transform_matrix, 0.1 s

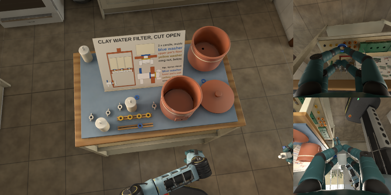R 434 -272 1026, -24 65 -72, -95 -32 3, 0, tips 19 -5 130, 19 8 131, -19 18 131, -19 -18 131. L 387 69 778, 30 4 -95, -20 98 -2, 7, tips 19 11 130, 19 -11 130, -19 -7 131, -19 5 131. Base. Camera 262 277 1941, 31 6 -95, 19 -98 0
right matrix: 0.210 -0.948 -0.238 0.434 -0.689 -0.316 0.652 -0.272 -0.693 0.027 -0.720 1.026; gripper: 0.000; thumb: 0.019 -0.005 0.130; index: 0.019 0.008 0.131; middle: -0.019 0.018 0.131; ring: -0.019 -0.018 0.131
left matrix: -0.930 -0.203 0.305 0.387 -0.201 0.979 0.039 0.069 -0.306 -0.025 -0.952 0.778; gripper: 0.007; thumb: 0.019 0.011 0.130; index: 0.019 -0.011 0.130; middle: -0.019 -0.007 0.131; ring: -0.019 0.005 0.131
base: 0.000 0.000 0.000

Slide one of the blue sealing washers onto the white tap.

right matrix: 0.125 -0.980 -0.156 0.432 -0.715 -0.198 0.671 -0.220 -0.688 0.028 -0.725 1.033; thumb: 0.019 -0.004 0.129; index: 0.019 0.005 0.129; middle: -0.019 0.012 0.130; ring: -0.019 -0.013 0.130
left matrix: -0.943 -0.135 0.305 0.397 -0.182 0.974 -0.132 0.062 -0.279 -0.180 -0.943 0.827; gripper: 0.000; thumb: 0.019 0.008 0.129; index: 0.019 -0.006 0.128; middle: -0.019 0.001 0.127; ring: -0.019 -0.003 0.127
